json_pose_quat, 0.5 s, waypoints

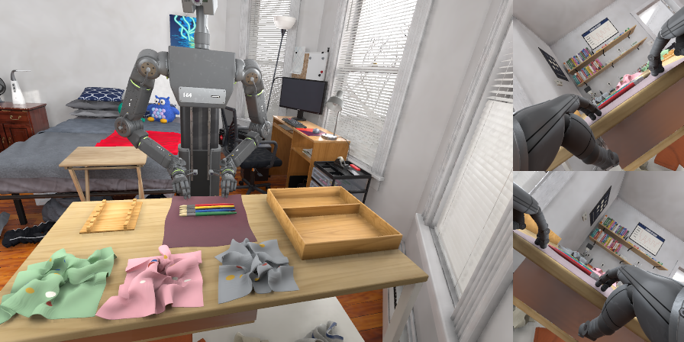R 312 -72 -13, 63 18 -75, 76 0 65, 61, tips 12 3 105, 20 76 105, 5 77 105, -8 34 55, -17 33 50. L 315 78 -13, 64 -17 -75, -76 0 -65, 61, tips 13 -3 105, 20 -76 106, 5 -77 105, -8 -34 56, -18 -32 50. Base. Camera 1273 -71 499, -89 26 -37, 25 96 8
{"right": {"position": [0.312, -0.072, -0.013], "rotation": [0.183, 0.639, 0.684, 0.301], "gripper": 0.061, "thumb": [0.012, 0.003, 0.105], "index": [0.020, 0.076, 0.105], "middle": [0.005, 0.077, 0.105], "ring": [-0.008, 0.034, 0.055], "little": [-0.017, 0.033, 0.050]}, "left": {"position": [0.315, 0.078, -0.013], "rotation": [0.187, -0.640, 0.683, -0.299], "gripper": 0.061, "thumb": [0.013, -0.003, 0.105], "index": [0.020, -0.076, 0.106], "middle": [0.005, -0.077, 0.105], "ring": [-0.008, -0.034, 0.056], "little": [-0.018, -0.032, 0.050]}, "base": [0.000, 0.000, 0.000]}

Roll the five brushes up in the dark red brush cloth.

{"right": {"position": [0.302, -0.072, -0.014], "rotation": [0.182, 0.640, 0.684, 0.300], "gripper": 0.058, "index": [0.020, 0.075, 0.105], "middle": [0.004, 0.071, 0.105], "ring": [-0.008, 0.033, 0.055]}, "left": {"position": [0.302, 0.079, -0.014], "rotation": [0.185, -0.640, 0.684, -0.298], "gripper": 0.057, "middle": [0.006, -0.069, 0.105], "little": [-0.017, -0.032, 0.050]}}
